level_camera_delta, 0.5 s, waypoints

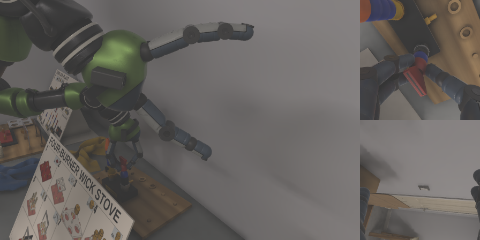R 43 91 303, 97 24 -2, 24 -97 0, 126, tips 0 -75 146, 12 74 147, -12 74 147. L -170 436 716, -8 100 0, 99 8 11, 12, tips 0 14 144, 12 -15 147, -12 -15 146. Base. Camera 562, 0 37 93, 100 0 0

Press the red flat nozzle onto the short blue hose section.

R500500500500500500500t500500500i500500500m500500500 L498525500500500500488t500470483i500526487m500523489 B500500500
